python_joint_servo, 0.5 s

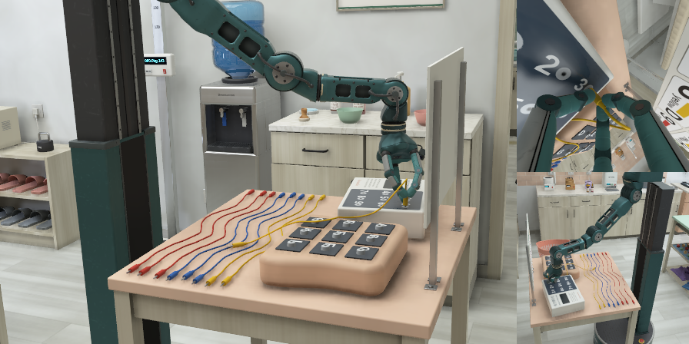R joints -18 44 41 -1 -84 79, 620 80 109, 33 -56 -76, 37 -66 65, 6, tips 0 -21 152, 6 3 152, -6 3 151. Torso joints 795. Base. Camera 911 -1449 552, -39 89 -24, 92 39 -4
arm.servo_j([-0.319, 0.764, 0.715, -0.010, -1.471, 1.371])
arm.gripper.move(0.006)
arm.move_thumb(0.000, -0.021, 0.152)
arm.move_index(0.006, 0.003, 0.152)
arm.move_middle(-0.006, 0.003, 0.151)
torso.move(0.795)
base.move(0.000, 0.000, 0.000)

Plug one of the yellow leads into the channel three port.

arm.servo_j([-0.313, 0.801, 0.587, -0.014, -1.387, 1.368])
arm.gripper.move(0.005)
arm.move_thumb(0.000, -0.005, 0.145)
arm.move_index(-0.013, -0.008, 0.139)
arm.move_middle(0.011, -0.006, 0.140)
torso.move(0.794)
